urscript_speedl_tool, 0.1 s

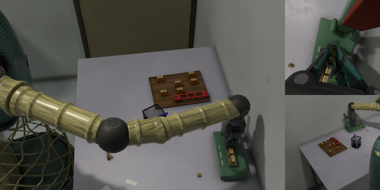R 305 1273 848, 0 100 0, 100 0 2, 14. Base. Camera 1340, -3 75 66, 100 5 0

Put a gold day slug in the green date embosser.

speedl(in_tool([-0.004, 0.000, 0.004, -0.02, -0.01, 0.00]), a=5)
rq_move(178)
set_base([0.000, 0.000, 0.00])
